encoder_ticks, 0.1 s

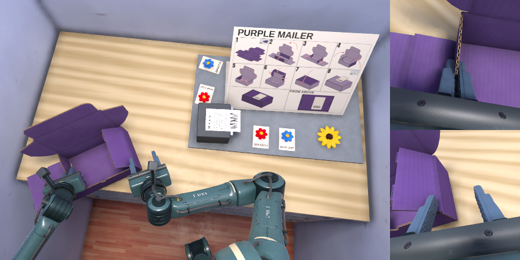R joints 34 34 -70 127 -10 -89 80, 444 -98 116, 83 0 -56, -7 -99 -9, 59. L joints 34 35 -58 103 14 -68 57, 527 147 26, 65 -4 -76, -5 -100 1, 5. Torso joints 464. Base. Camera 193 -166 1026, 29 -12 -95, -40 -91 -1
2438,2432,1248,3494,1937,1033,2957,59,2431,2441,1385,3219,2202,1275,2698,5,464,0,0,2048

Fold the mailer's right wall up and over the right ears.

2442,2416,1299,3451,2036,1114,2973,61,2430,2429,1376,3213,2183,1260,2702,2,463,0,0,2048
